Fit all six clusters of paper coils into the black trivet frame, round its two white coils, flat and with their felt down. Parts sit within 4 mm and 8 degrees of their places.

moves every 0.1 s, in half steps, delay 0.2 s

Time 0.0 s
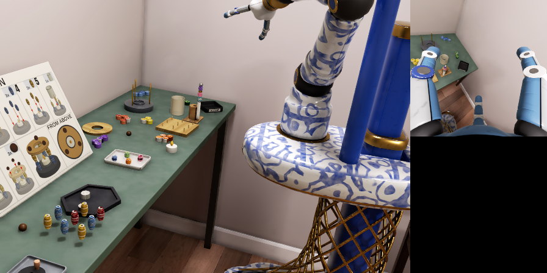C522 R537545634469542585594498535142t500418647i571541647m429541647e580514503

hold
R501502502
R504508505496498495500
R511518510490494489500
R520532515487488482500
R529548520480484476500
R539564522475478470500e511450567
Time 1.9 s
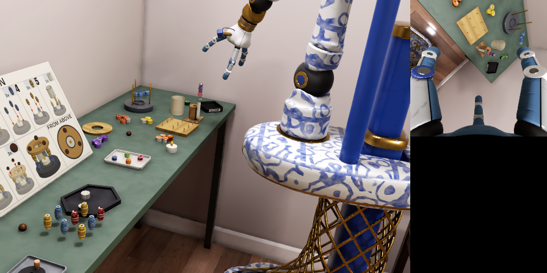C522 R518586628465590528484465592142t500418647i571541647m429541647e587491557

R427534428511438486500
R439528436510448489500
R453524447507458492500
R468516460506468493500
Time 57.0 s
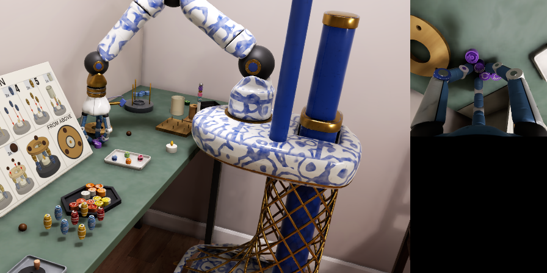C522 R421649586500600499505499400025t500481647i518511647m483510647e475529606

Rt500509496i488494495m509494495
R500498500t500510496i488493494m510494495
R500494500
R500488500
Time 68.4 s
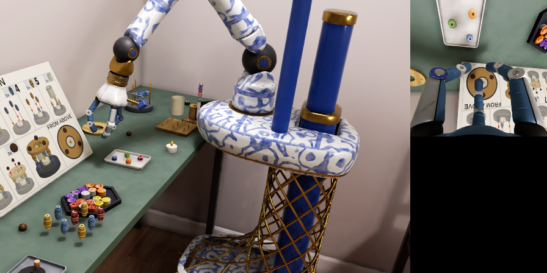C522 R434627555477597488445477420032t500476646i521512647m479512646e497509595

R525476607504512500500
R528480608504512500500
R532484610503510498500
R533486607505510497500
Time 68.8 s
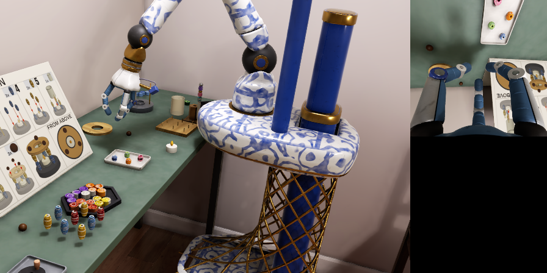C522 R440622578476597492439478424032t500476646i521512647m479512646e506502606

R533490607508510497500
R534492609508510497500
R535494608505512497500
R535494608505512497500
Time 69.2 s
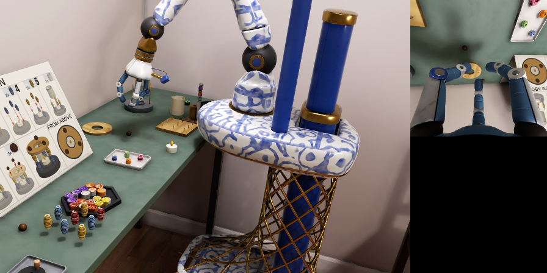C522 R446619602476597497433481428032t500476646i521512647m479512646e515498613

R535494608507510496500
R537494607507510496500
R535494608504510495500
R534494606504510495500
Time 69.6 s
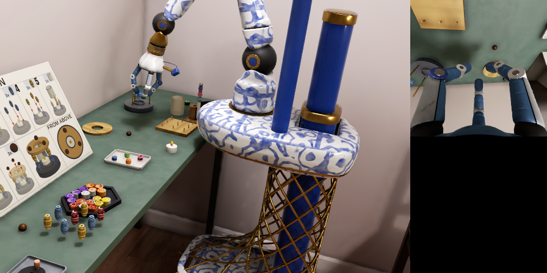C522 R454618625478598502427485433032t500476646i521512647m479512646e522496619

R533496607504510495500
R534496609502510496500
R535496611501510494500
R533500607500510493500
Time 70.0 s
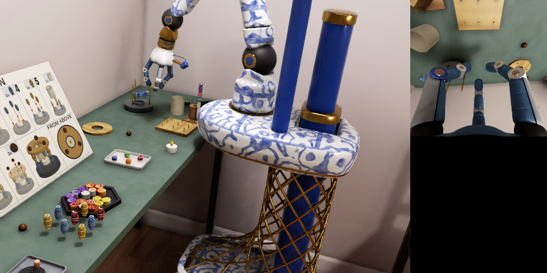C522 R462617651482598506422489439032t500476646i521512647m479512646e526496627

R531506608500510493500
R529514609499510491500
R529520609497510492500
R527528606496510490500
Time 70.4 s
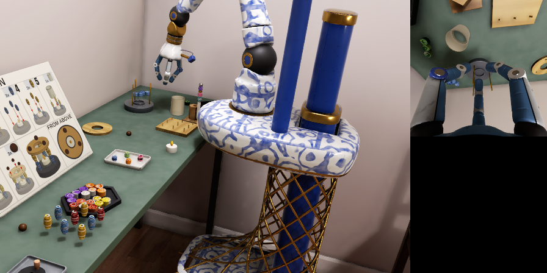C522 R468617672486599506418492444032t500476646i521512647m479512646e525498635

R529536605495510489500
R527548599495508489500
R526556593495508492500
R524564579496506493500
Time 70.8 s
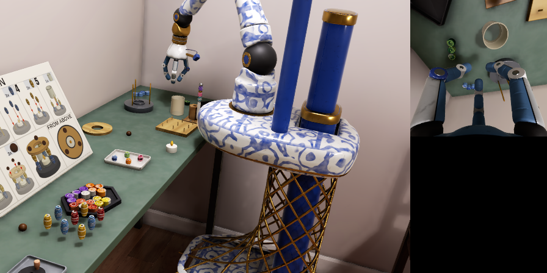C522 R475623695493600503413496450032t500476646i521512647m479512646e522507649

R523568566498504494500
R517558546501504497500
R510542527502502499500
R505522511
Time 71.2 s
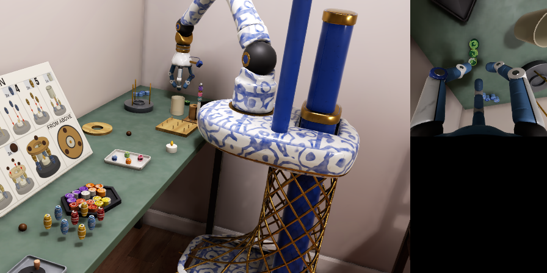C522 R480636712499600499411499454032t500476646i521512647m479512646e518520664

hold
hold
hold
hold
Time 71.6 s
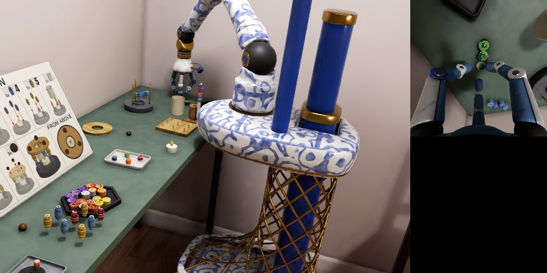C522 R482642716500600500411500455032t500476646i521512647m479512646e517524668

hold
R495510496500502500500
R493520493501502502500
R494528494501502502500
R498528497
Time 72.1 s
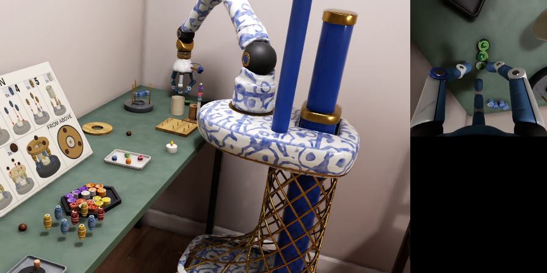C522 R481643716500600500410500456032t500476646i521512647m479512646e517525668

R499524498
R500516500
hold
hold
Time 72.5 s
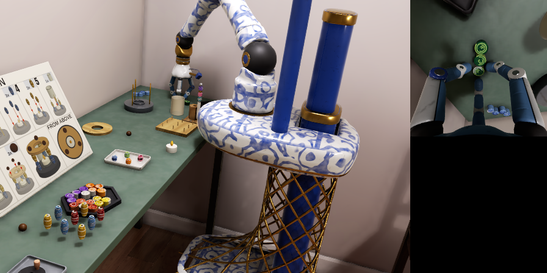C522 R480648715499600500410499456032t500476646i521512647m479512646e515527669

hold
Rt500502500i498499500m502499500
Rt500504500i496498500m504498500
R500500500t500504500i496498500
Rt500504500i496498500m504497500
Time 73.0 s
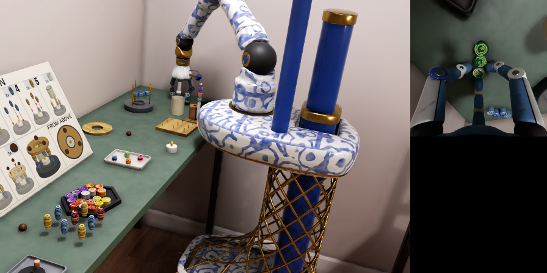C522 R481649715499600500410499456031t500477646i520512647m480512646e515528669

Rt500504500i496498500m504497500
Rt500504500i496498500m504497500
Rt500504500i496497500m504498500
Rt500501500i497498499m502499499
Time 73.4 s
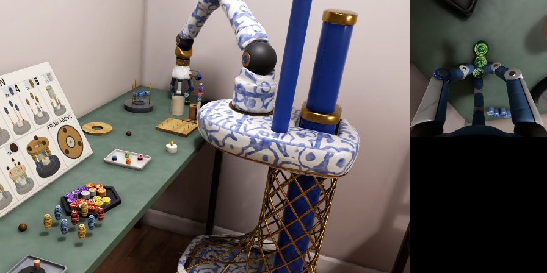C522 R481649715499600500410499456021t500482646i516509647m484509647e515528669

Rt500504497i493496496m506496496
Rt500508496i489494494m510494494
Ri489494494m511494494
R500494500i490494495
R500488500
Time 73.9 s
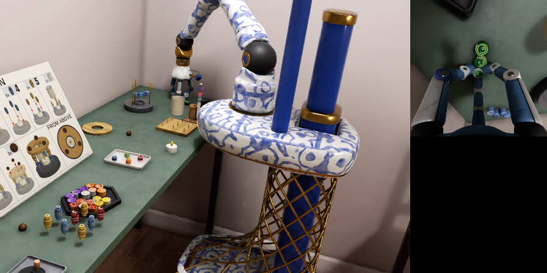C522 R481649715499600500410499456018t500483646i514508646m485508646e515528669

R500480500
R500474500
R500470500
R500472500
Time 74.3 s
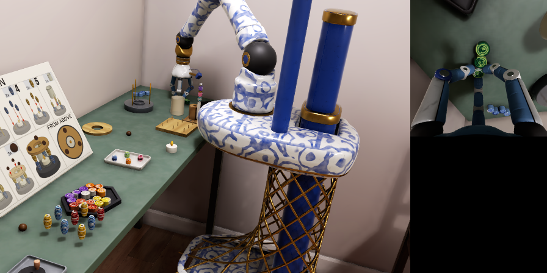C522 R480647715499600500410499456018t500483646i514508646m485508646e516527669

R502484499
R500494500
hold
hold
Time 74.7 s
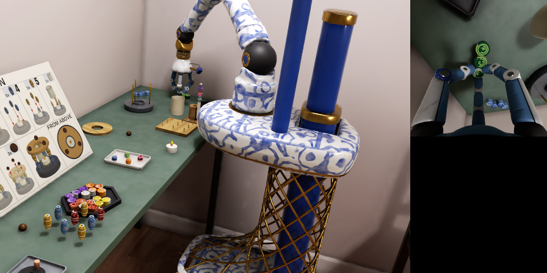C522 R481642715499600500410499456018t500483646i514508646m485508646e517524667

R500478488500496500500
R502456473500490500500
R499436451501480502500
R497430436502472503500
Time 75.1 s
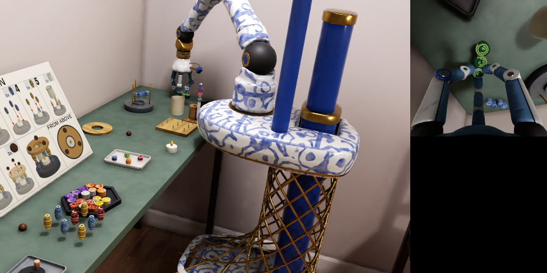C522 R480640714499600500410499455018t500483646i514508646m485508646e517522666

R497436428502466503500
R496448427502462503500
R494460428503460501500
R493470426503462501500
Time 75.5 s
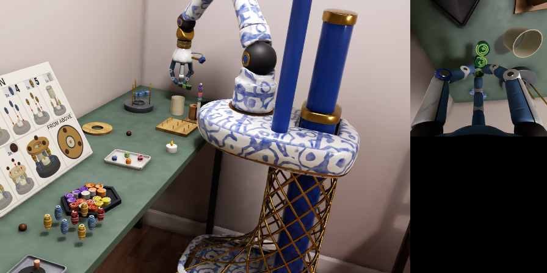C522 R480627702497600502420499439018t500483646i514508646m485508646e523510655

R492476424502462503500
R491480423502460503500
R490486421503460501500
R488490418503462501500
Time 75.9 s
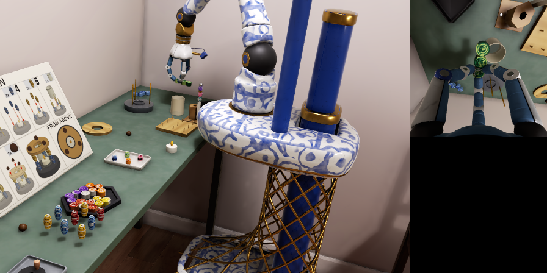C522 R479620686494600504441500419018t500483646i514508646m485508646e527502644

R486494411501462502500
R486498407500462500500
R483502402502462499500t500508496i491493494m510496495
R481506396500462500500
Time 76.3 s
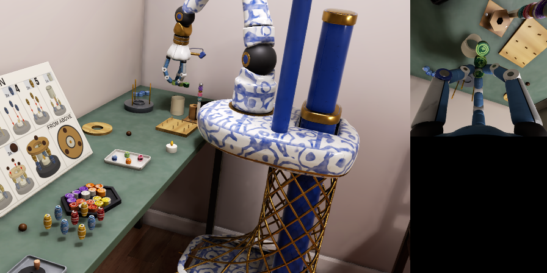C522 R476617668492600505467502406018t500483646i514508646m485508646e530497634

R479510392500462500500
R478514391500464500500
R478516391498464501500
R481516391497466499500
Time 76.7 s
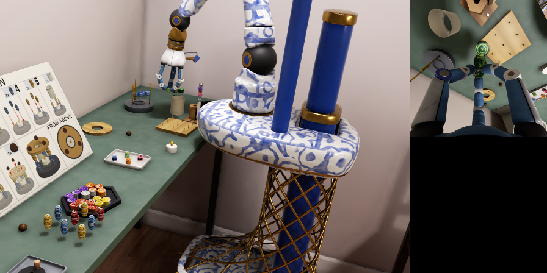C522 R473618646491599504494504400018t500483646i515508646m486508646e529495627

R481518391497466499500
R481518391497466499500
R481516391498466501500
R483516390497466502500
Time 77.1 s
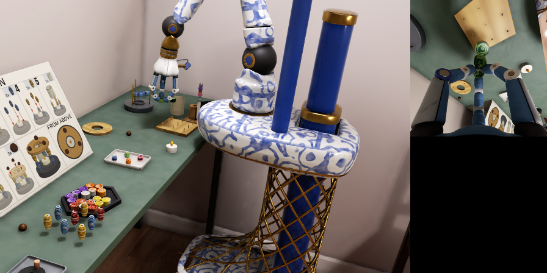C522 R468622623490600502520504402018t500483646i515508646m486509646e524495623

R484516389497466502500
R485514391498464501500
R487512390499462503500
R487512390499462503500i490494495m509494496
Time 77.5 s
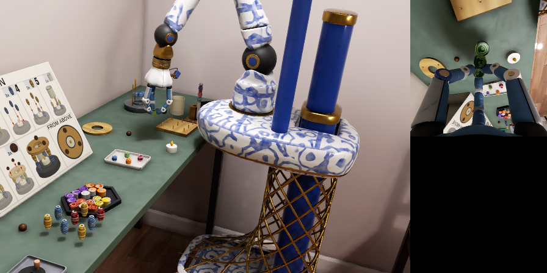C522 R465626599490599498544503410018t500483646i515508646m486509646e516498618

R488512392499462503500
R488512392499462503500
R489510393501460502500
R490510395503460501500
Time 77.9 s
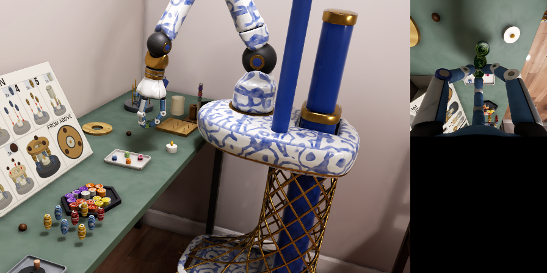C522 R462628575489599496567504426018t500483646i514508646m485508646e506502610

R490512395502462499500
R490512395502462499500
R488514396504462500500
R490514398504462500500
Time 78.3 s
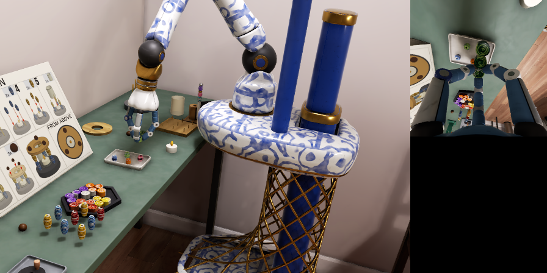C522 R460631552491599495585505448018t500483646i514508646m485508646e496509601

R488516396505460497500
R487516397505462497500
R487518394505462497500
R489520393505462497500
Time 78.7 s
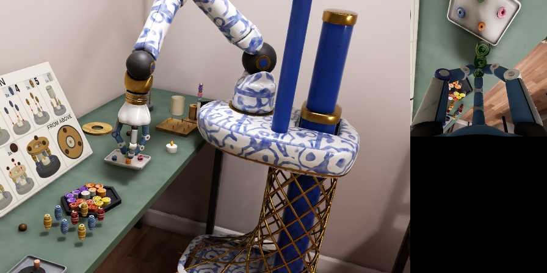C522 R458634530494600497597505475018t500483646i514508646m485508646e487520590

R488522399503466498500
R489522408501470497500
R493518429501478497500
R495516451500488500500
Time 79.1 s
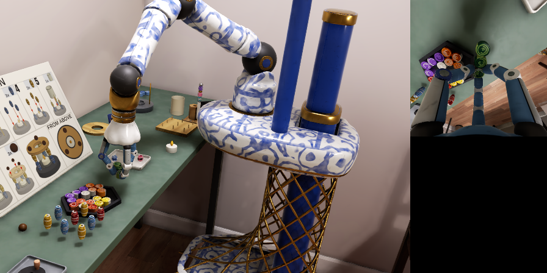C522 R455638508498600500600502502018t500483646i514508646m485508646e481536575

R497508476499494503500
R498502494
hold
hold
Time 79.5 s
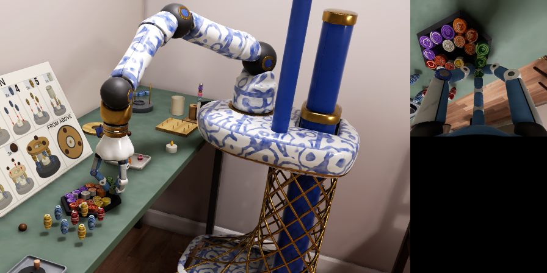C522 R454641496499600501599501513018t500483646i514508646m485508646e481546566

R498502501497502499500
R498506504494502499500
R498508504494502499500
R498508504496502498500
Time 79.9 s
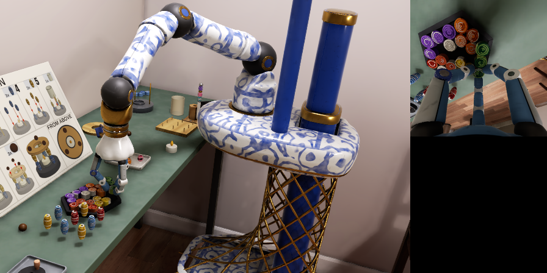C522 R454642496499600500599501513018t500483646i514508646m485508646e481545566

R499508503
R500508500
R500508500
R500510500
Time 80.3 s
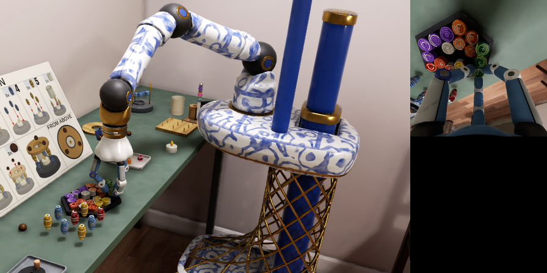C522 R454643497500600497599500512018t500483646i514508646m485508646e480546568

R500510500
R500508500
R501508502
Rm510495495
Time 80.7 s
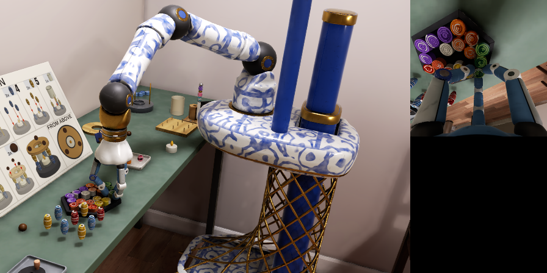C522 R454645497500600497599500512018t500483646i514508646m485508646e479547567

hold
hold
Rt500505498i494496497m507496497
Rt500501499i499499499m502499499
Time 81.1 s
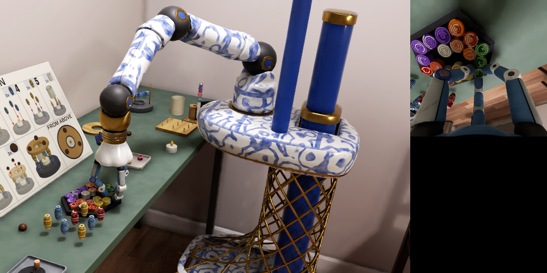C522 R454647497500600497599500512018t500483646i515508646m486508646e479548567

R500500500t500499500i501500500m499500500
Rt500499500i501501500m499501500
Rt500498500i501501500m498501500
Rt500498500i502501500m498501500
hold
Rt500499500i502501500m498501500
R500496500t500499500
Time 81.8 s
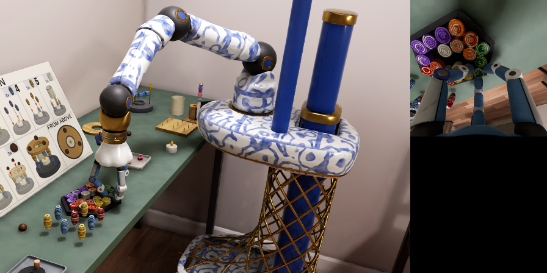C522 R454647497500600497599500512023t500481646i517509646m483510646e479548567

R500490500t500499500i501501500
R500480500t500499500m499501500
R500464500
R500454500t500499500
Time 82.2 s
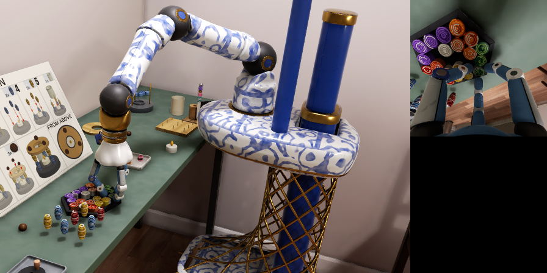C522 R454646497500600497599500512026t500479646i518510646m482510646e479547567

R500452500
R500458500
R500474500
hold
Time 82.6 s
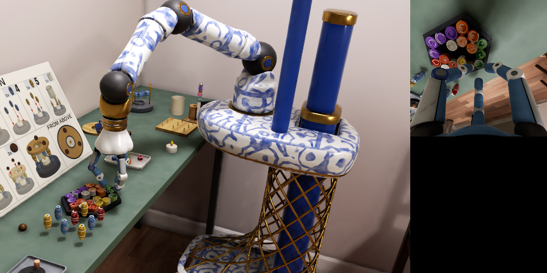C522 R454637497500600497599500512028t500478646i519511646m481511646e481543569

hold
R501496523500504500500t500498500i502501500m498501500
R501490549499508503500
R498484579498516504500
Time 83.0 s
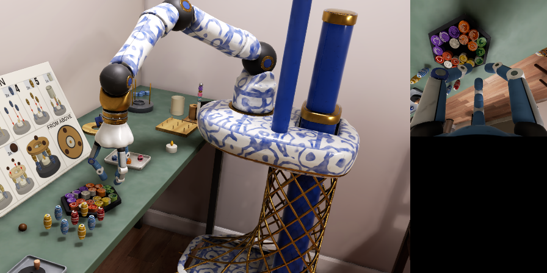C522 R454634497500600497599500512028t500478646i519511646m481511646e481541569

R499480595496522505500
R501478606496524505500
R501478610497526507500
R500480609495528508500
